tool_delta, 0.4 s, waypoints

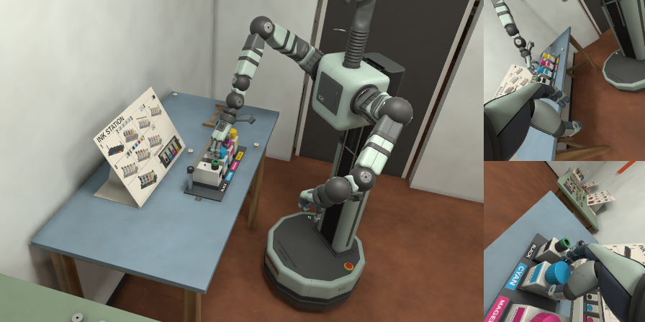R -17 922 1306, 0 100 1, -55 1 -84, 48, tips 13 9 105, 20 69 105, 5 70 106, -9 34 54. L 267 853 906, 0 100 0, 41 0 -91, 39, tips 13 -14 105, 20 -65 105, 5 -65 105, -8 -34 56. Base. Camera 1864, 4 59 80, 100 -7 0

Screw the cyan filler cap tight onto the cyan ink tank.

R499501500499499406498t500502500i500498500m500498500r500500501 L500500500500500500499t500500500i500500500m500500500r500500500 B500500500
